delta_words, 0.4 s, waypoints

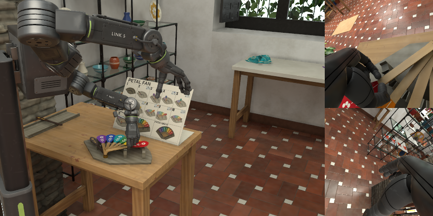R 34 340 1022, 0 100 0, 85 0 53, 81, tips 13 -10 103, 18 89 104, 3 90 105, -11 90 102, -24 88 86. L -146 748 1422, -11 99 5, -20 -7 98, 4, tips 15 -26 91, 15 -48 92, 6 -38 53, -8 -36 47, -18 -35 42. Base. Camera 1639, 1 36 93, 100 -2 0

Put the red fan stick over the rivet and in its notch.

R right 0 L down 8 near 1 tipnear 1 tipleft 4 close 4t500494498i501505497m500500500r500500500l500500500 B500500500
